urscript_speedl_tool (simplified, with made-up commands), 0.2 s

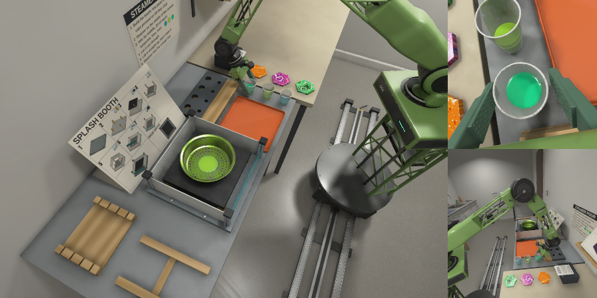R 149 899 926, 52 82 -25, -43 0 -90, 72. Base. Camera 938, 1 84 54, 100 -2 0

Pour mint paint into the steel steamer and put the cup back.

speedl(in_tool([-0.009, 0.001, 0.036, 0.00, 0.00, 0.00]), a=5)
rq_move(78)
set_base([0.000, 0.000, 0.00])
